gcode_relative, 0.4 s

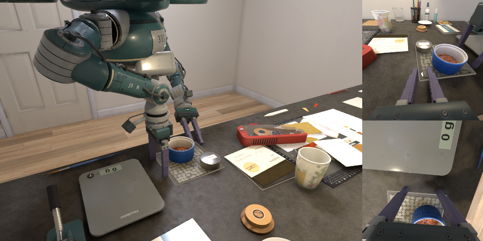R 220 -273 12, -1 -1 -100, -71 71 0, 78. L 300 -121 15, 50 -72 -48, -77 -62 13, 24. Camera 438 -775 433, -25 86 -45, 96 28 0

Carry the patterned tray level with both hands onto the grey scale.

T1 G91 G1 X1.6 Y3.0 Z9.4 A0.0 B0.0 C0.0 S77.8
T2 G91 G1 X-1.3 Y-2.0 Z9.4 A0.1 B-0.1 C-0.2 S21.9
